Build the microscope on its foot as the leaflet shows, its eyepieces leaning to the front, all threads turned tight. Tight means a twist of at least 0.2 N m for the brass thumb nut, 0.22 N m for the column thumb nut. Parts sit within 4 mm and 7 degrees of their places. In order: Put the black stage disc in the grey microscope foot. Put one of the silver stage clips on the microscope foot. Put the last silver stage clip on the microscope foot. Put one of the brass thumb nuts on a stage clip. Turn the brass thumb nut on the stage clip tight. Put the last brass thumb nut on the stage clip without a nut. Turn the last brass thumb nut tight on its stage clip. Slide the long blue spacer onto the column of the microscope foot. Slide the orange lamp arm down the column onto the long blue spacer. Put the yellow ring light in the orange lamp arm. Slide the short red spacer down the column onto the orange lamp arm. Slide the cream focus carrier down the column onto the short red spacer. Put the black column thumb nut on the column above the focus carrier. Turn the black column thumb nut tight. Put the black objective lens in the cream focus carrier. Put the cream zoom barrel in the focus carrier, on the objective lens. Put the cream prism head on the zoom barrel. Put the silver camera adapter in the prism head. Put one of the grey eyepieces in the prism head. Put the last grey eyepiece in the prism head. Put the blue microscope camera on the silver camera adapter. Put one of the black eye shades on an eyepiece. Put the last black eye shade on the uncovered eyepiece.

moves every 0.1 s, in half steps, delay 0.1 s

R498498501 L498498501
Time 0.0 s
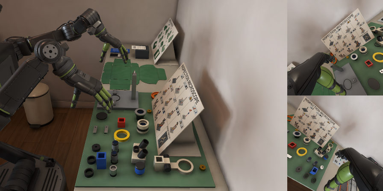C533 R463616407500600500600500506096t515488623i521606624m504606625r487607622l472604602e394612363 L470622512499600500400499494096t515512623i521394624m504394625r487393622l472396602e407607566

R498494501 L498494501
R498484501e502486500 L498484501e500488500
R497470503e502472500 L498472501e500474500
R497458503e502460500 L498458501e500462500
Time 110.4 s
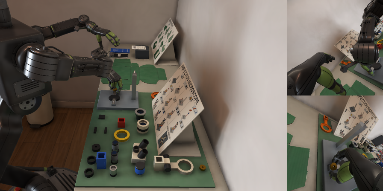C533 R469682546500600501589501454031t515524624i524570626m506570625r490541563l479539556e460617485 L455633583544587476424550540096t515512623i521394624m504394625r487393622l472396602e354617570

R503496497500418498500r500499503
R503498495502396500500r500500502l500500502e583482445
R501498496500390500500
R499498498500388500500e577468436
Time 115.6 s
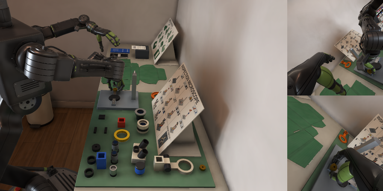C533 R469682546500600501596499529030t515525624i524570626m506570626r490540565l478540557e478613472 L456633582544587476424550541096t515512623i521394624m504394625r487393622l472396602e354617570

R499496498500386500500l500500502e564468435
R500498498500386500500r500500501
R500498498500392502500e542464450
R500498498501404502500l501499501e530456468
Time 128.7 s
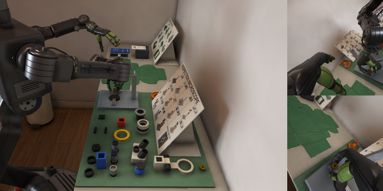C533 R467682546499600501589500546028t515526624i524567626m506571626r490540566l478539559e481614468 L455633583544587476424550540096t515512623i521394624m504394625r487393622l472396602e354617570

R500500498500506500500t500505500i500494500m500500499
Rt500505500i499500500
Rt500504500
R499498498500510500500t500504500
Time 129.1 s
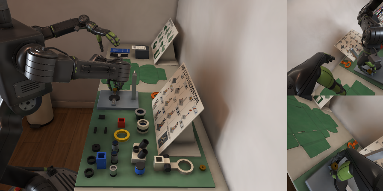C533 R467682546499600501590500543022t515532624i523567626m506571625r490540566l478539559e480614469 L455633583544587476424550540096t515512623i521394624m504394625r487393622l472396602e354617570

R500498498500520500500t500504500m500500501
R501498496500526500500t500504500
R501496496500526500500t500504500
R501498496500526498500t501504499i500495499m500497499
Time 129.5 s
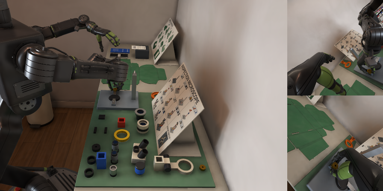C533 R467682547499600501597501526021t515535625i524568626m506572626r490540566l478539559e477616472 L455633583544587476423550540096t515512623i521394624m504394625r487393622l472396602e354617570

R501498496500526498500t502515494i499488497m500491497r500501498l501501498
R499498496500526500500t503527488i498482495m500486495r500500497
R499498496500526500500t503529486i497482494m500486495l501501497e479502520
R499496496500528500500t503528486i497481493m500485494r500500497
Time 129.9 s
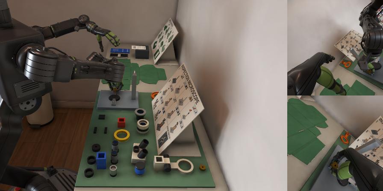C533 R467682547500600501600500509015t515537624i525565626m506570625r490540563l479540557e473617475 L456633583544587476423550540096t515512623i521394624m504394625r487393622l472396602e354617570

R499496494500528500500r500500497l500500498
R499496494500526500500m499484494r500500497l500500498
R499496494500526502500t505528487i496483494r500500497l500500498
R500496492500526502500
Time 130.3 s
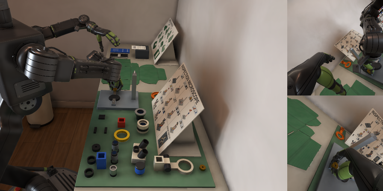C533 R467682547500600502599500489015t513538623i525564625m507570625r490540560l479540554e469618478 L456633583544587476424550540096t515512623i521394624m504394625r487393622l472396602e354617570

R498496491498526500500t507528487r500501497l500501498
R498496491498528500500
R498496489500528500500t509528487i496485495l500501498
R496496489500522502500t510528487r500501498
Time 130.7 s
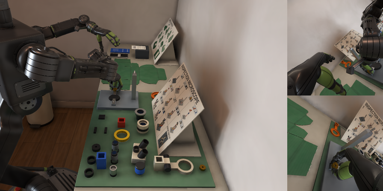C533 R468682548500600502596501471014t511538623i525563625m507571625r490541558l478541552e464619481 L456633583544587476423550540096t515512623i521394624m504394625r487393622l472396602e354617570

R496496489498514501500
R496496489498510501500t512528486m498482493r499501499
R496498489500510500500
R496498491500512500500i495483494m500484494r499502499
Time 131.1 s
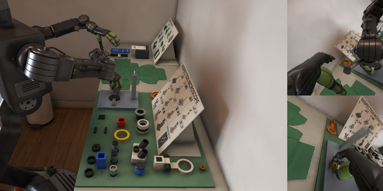C533 R467682547500600502593501463014t512538623i526564625m505569625r490542556l478541551e462619482 L456633583544587476424550540096t515512623i521394624m504394625r487393622l472396602e354617570

R498496491498512501500
R498496489498510501500
R498498489500510502500
R496498489500512500500t512528486i495482493
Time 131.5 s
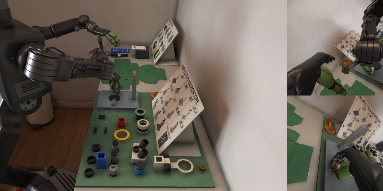C533 R468682547500600502590501457014t512538623i526564626m506569625r489543556l478541551e461619483 L456633583544587476423550540096t515512623i521394624m504394625r487393622l472396602e354617570

R496498491498512500500
R496498491498510501500
R496496489500510502500t513529486
R496498489500508502500
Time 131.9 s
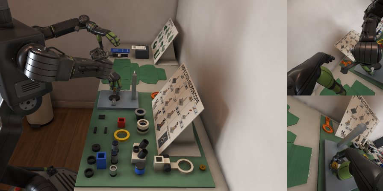C533 R468682548500600502587501451014t512538623i526564626m506569625r489543556l478541551e459619484 L456633583544587476424550540096t515512623i521394624m504394625r487393622l472396602e354617570

hold
Rt514529486i495481493
hold
R499496496500500500500
hold
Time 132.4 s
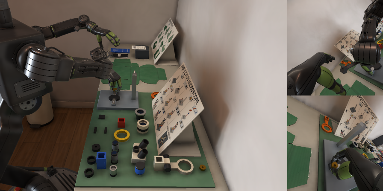C533 R468682548500600502587501451014t514537623i526564626m506570625r489543556l478541551e459619485 L456633583544587476424550541096t515512623i521394624m504394625r487393622l472396602e354617570

hold
hold
Rt514529485i494481492m499485494
R501498496500500500500
hold
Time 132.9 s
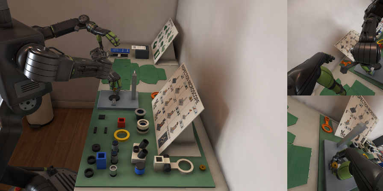C533 R468682548500600502588501452015t515537624i525564625m505569625r489543556l478541551e458619485 L456633583544587476424550540096t515512623i521394624m504394625r487393622l472396602e354617570

hold
Rt492514493i498488496
R486494497t491509495m501491496
hold
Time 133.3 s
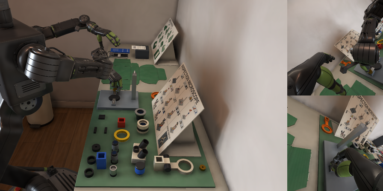C533 R469682547501600502587500451000t528554617i523560624m505564623r489543556l478541551e459619485 L456633583544587476423550541096t515512623i521394624m504394625r487393622l472396602e354617570

Rt493508496i499489496 L493492496
Rt491498501i500495498m501496498r500498502l500500502 L477478501
Rt490478506i500507501m501504501r501496504l500499503 L455462506
Rt488466507i500514502m501509502r500499506l501498505 L433442513
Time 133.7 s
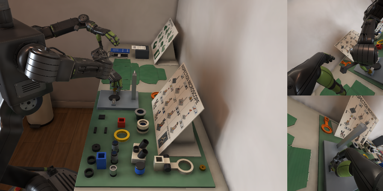C533 R469682547501600502587500450000t528553617i523561624m506565624r490541558l478541553e459619485 L451629584544587476423550541096t515512623i521394624m504394625r487393622l472396602e350616571

Rt487462507m501509502r500499505 L422430517
Rt485461506r500500504l500500502 L420428516
Rt493484501r500500502l500500502 L431436515
Rt498500501i500500499r500500502 L450448511
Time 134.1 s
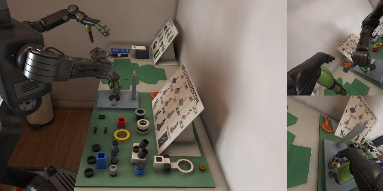C533 R467682547501600502587500451044t514515624i523574626m507574626r490540563l478540556e458619485 L436617587544586477424550540096t515512623i521394624m504394625r487393622l472396602e339611573

R505494497t501506501r500500502 L468464507
R503472495r500500502l501500502e512482501 L484482500
R501452488t501503500r500500502e528470496
R502450464e550472479
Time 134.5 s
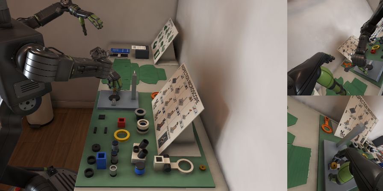C533 R468677547500600502587501451040t514519625i523574625m507574626r490540565l479540559e462616484 L430611589544587476424550540096t515512623i521394624m504394625r487393622l472396602e336609573

R505460433500498500500e574470458
R510470406500494500500l500499500e589456443
R513478390500490500500e591440435
R527482385500482502500e584434429
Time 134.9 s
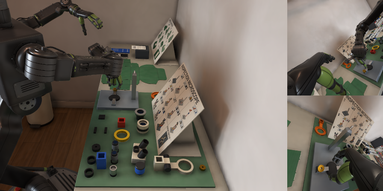C533 R469670529501600503589501455040t515520625i523574625m507574626r490540566l479539559e480607473 L430611589544587476424550540096t515512623i521394624m504394625r487393622l472396602e336609573

R544480389498476501500e579432416
R564480400498466501500e572440402
R578480411498460501500e563452387 Le501494502
R583480417498456501500e554458375
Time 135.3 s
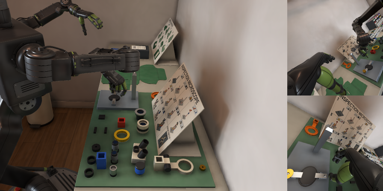C533 R479667510500600502597501474039t515520625i523574625m507574626r490540566l479539559e495594451 L430611589544586476424550540096t515512623i521394624m504394625r487393622l472396602e336609573

R584478421498456500500e541470366
R583482433500462500500
R578486446500470500500
R563490469
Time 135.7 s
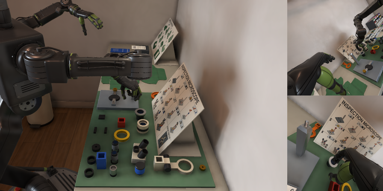C533 R499663493499600501600501506039t515520625i523574625m507574626r490540566l479539559e502589424 L430611589544587476424550540096t515512623i521394624m504394625r487393622l472396602e336608573

R545496490500494498500
R522498501
R506498501
hold
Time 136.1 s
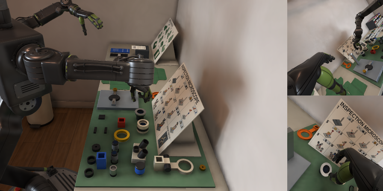C533 R505663492500600501600500509039t515520625i523574625m507574626r490540566l479539559e502589420 L430611589544587476423550540096t515512623i521394624m504394625r487393622l472396602e336608573

hold
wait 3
L501498496
hold
hold
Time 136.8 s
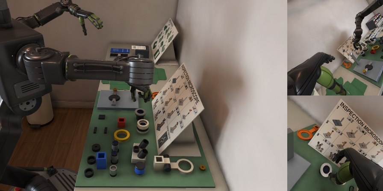C533 R505663492500600501600500509039t515520625i523574625m507574626r490540566l479539559e502589420 L431611589544587476423550540096t515512623i521394624m504394625r487393622l472396602e336608573

L499498498
R499498498 B497496497
B488487489
B477476479
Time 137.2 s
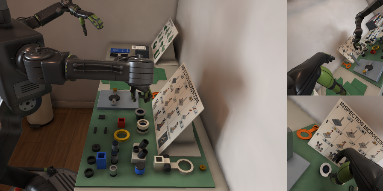C533 R506663486500600501600500507039t515520625i523574625m507574626r490540566l479539559e501589415 L433612585544586474424551542096t515512623i521394624m504394625r487393622l472396602e338608571

B469467471
B465462468
B466463469
B472470475
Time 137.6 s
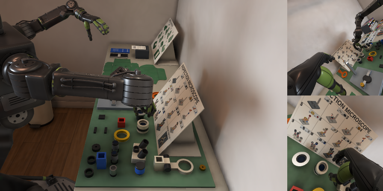C533 R510663449500600502600500497039t515520625i523574625m507574626r490540566l479539559e498589383 L447610554541587472429550549096t515512623i521394624m504394625r487393622l472396602e349608553

B483482484
hold
hold
R500500510498500501500
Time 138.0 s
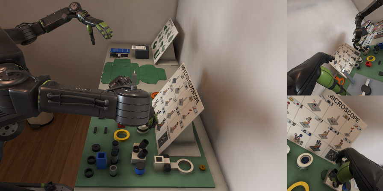C533 R510663445500600502600500495039t515520625i523574625m507574626r490540566l479539559e497589374 L448611551541587471429550550096t515512623i521394624m504394625r487393622l472396602e353608547

hold
hold
R497496487
hold
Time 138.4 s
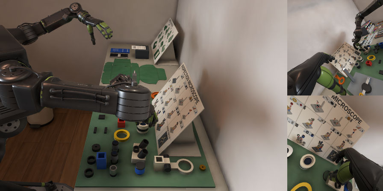C533 R510663445499600501600501495039t515520625i523574625m507574626r490540566l479539559e497589374 L448611550541587471429550550096t515512623i521394624m504394625r487393622l472396602e352608548

hold
hold
hold
R512498476t500499500i500501500
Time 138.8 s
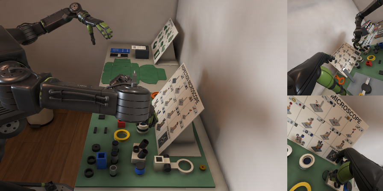C533 R510663445499600501600501496040t515520625i523574625m507574626r490540566l479539559e497589374 L449611551541587471429550550096t515512623i521394624m504394625r487393622l472396602e353608548

R528496451500502500500
R543496428500504500500
R555498414500504500500
R563500406498504500500e474496418
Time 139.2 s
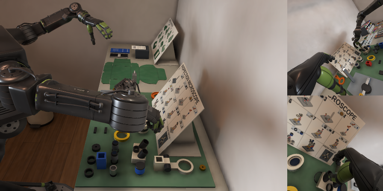C533 R520663429499600501600501493041t515519625i523575625m507574626r490540566l479539559e493589360 L448611551541587471429550550096t515512623i521394624m504394625r487393622l472396602e353608548

R567500407e469496421
R579506418500492498500e470502434
R590516433500480498500e478506454
R599524455498468500500e490504483
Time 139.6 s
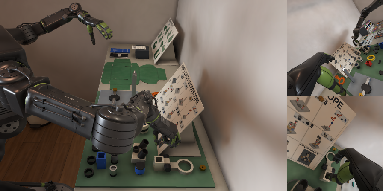C533 R538665412500600500600500502041t515519625i523575625m507574626r490540566l479539559e487589345 L448611551541587471429550550096t515512623i521394624m504394625r487393622l472396602e353608548

R604532477500458500500e506506510
R602538495500452500500e519504533
R596538504500452500500
R583530507502460499500
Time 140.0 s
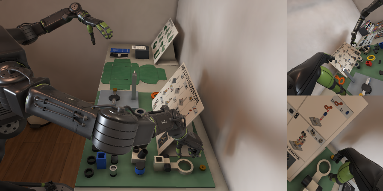C533 R560674411499600499594501535041t515519625i523575625m507574626r490540566l479539559e490590351 L449611551541587471429550550096t515512623i521394624m504394625r487393622l472396602e353608548

R565526505502468499500
R552526504500472498500
R540528505500478498500
R523532505500486498500
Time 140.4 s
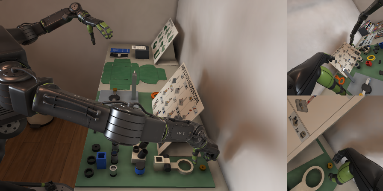C533 R571680411500600500586500551041t515519625i523575625m507574626r490540566l479539559e494596361 L449611551541587471429550550096t515512623i521394624m504394625r487393622l472396602e353608548

R509524504
R500510502500498500500
R496500499500498500500
hold
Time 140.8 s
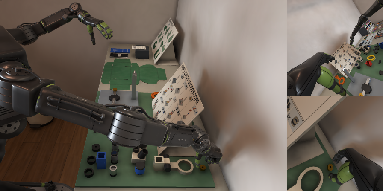C533 R572683411500600500585500553041t515519625i523575625m507574626r490540566l479539559e494600364 L449611551541587471429550550096t515512623i521394624m504394625r487393622l472396602e353608548

hold
R498496501
hold
hold
R495494503
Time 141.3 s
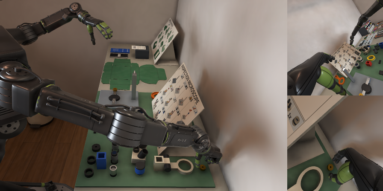C533 R572683411500600500585500553041t515519625i523575625m507574626r490540566l479539559e494600364 L449611551541587471429550550096t515512623i521394624m504394625r487393622l472396602e353608548

hold
hold
R498498500
hold
R498502500
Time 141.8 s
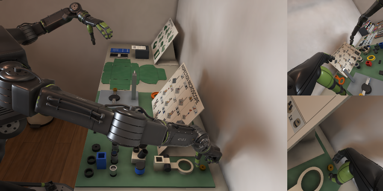C533 R572682412500600500585500553041t515519625i523575625m507574626r490540566l479539559e494600364 L449611551541587471429550550096t515512623i521394624m504394625r487393622l472396602e353608548

R502516500
R503530503
R501534502e499526531
R498526500
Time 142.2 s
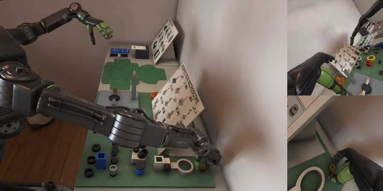C533 R573688412500600500585500553041t515519625i523575625m507574626r490540566l479539559e494604368 L449611551540587471429550550096t515512623i521394624m504394625r487393622l472396602e353608548

hold
R496502499
hold
Rt500509500i500492500m500491500
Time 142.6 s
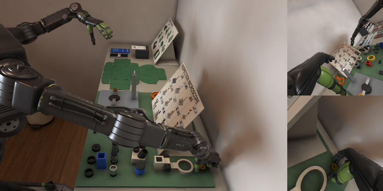C533 R573690412500600500585500553041t515519625i523575625m507574626r490540566l479539559e494605369 L449611551541587471429550550096t515512623i521394624m504394625r487393622l472396602e352607548

Rt500513500i500488500m500487500
Rt500512500i500488500m499487500
Rt500502499i500499499m499498499
R496498499t501506498i500499499m499497498r500500499
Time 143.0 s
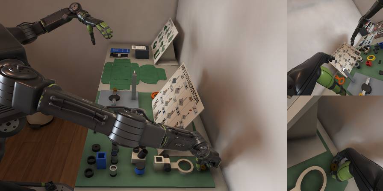C533 R573690412500600500585500553022t515528625i523564625m506564626r490540566l479539559e494605369 L449611551541587471429550550096t515512623i521394624m504394625r487393622l472396602e352607548

Rt501511496i500497498m500495497r500500497l501500498
Rt501514496i499494499m500493497
Rt501512497r500500497l501501497
Rt500510497r500500497
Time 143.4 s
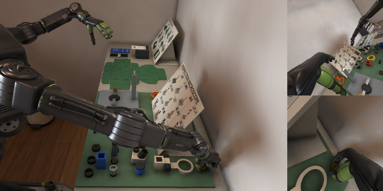C533 R573690412500600500585500553018t515531623i523563625m506564625r490540563l479539557e494605369 L449611551541587471429550550096t515512623i521394624m504394625r487393622l472396602e352607548

Rt500506498i500498499m500495498l501500497
Rr500500497l500500498
Rl500500498
Rm500495499r500501497l500500498
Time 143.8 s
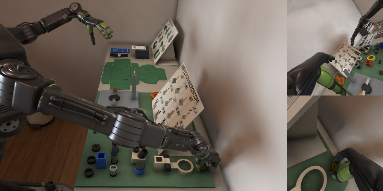C533 R573690412500600500585500553019t515530623i524563624m506564625r490540560l479539554e494605369 L449611551541587471429550550096t515512623i521394624m504394625r487393622l472396602e352607548

hold
Rt499507499r500501497l500501498
hold
hold
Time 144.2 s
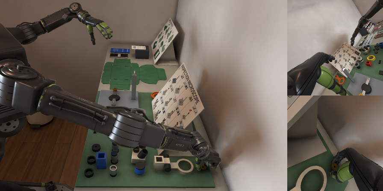C533 R573690412500600500585500553019t515530624i524563624m506564625r490541557l479540552e494605369 L449611551541587471429550550096t515512623i521394624m504394625r487393622l472396602e352607548

Rt500508498i499497500r499501499l500501499
R499496498
R499478498
R496452499
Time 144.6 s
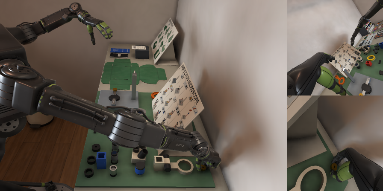C533 R573687412500600500585500553019t515530624i523563625m506564626r490542556l478541551e494604368 L449611551540587471429550550096t515512623i521394624m504394625r487393622l472396602e352607548

R484430500500490498500
R467424499500476500500
R447416498500458500500
R427408497501440502500t500510498i500496499m500493498r500501499l500501500
